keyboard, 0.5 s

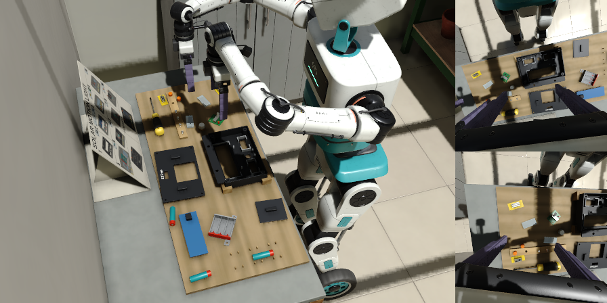R -130 1317 1464, 6 99 -14, 11 -15 -98, 128. L -22 1194 1221, 0 100 0, 20 0 -98, 128. Base. Camera 2312, 0 76 65, 100 0 0

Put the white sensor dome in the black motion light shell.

R> a25 r4 s4 i7 q2 j3
